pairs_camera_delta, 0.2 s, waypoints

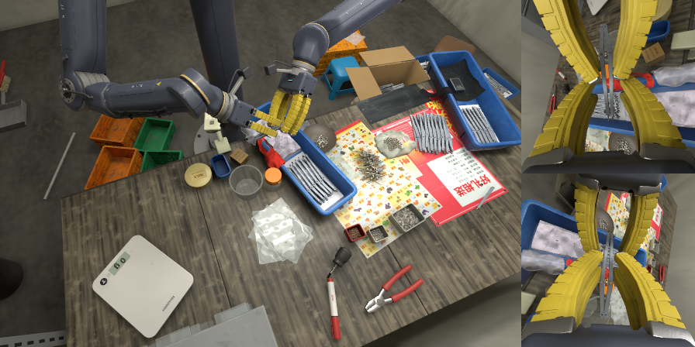R 31 -128 726, 74 18 65, 55 38 -74, 16. L 57 -124 746, -32 92 22, -56 -37 74, 40. Camera 1481, -1 -45 -89

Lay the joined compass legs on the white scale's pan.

R: position x=+0 y=+0 z=+0 grip=-16 | L: position x=+1 y=+0 z=+1 rotation rx=+0.0 ry=-0.1 rz=+0.0 grip=+26
